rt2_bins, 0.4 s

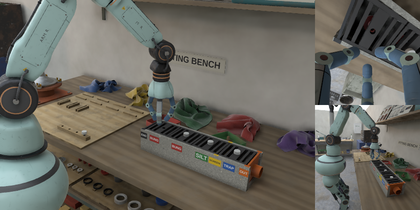R 385 -237 141, 1 -1 -100, -1 -100 1, 30, tips 0 -23 146, 20 12 146, -20 11 146. Base. Camera -473 -834 616, 76 54 -37, 59 -81 2

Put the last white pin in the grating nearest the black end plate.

0 98 207 120 128 128 128 201 128 128 128 128 128 128 128 128 128 128 128 128
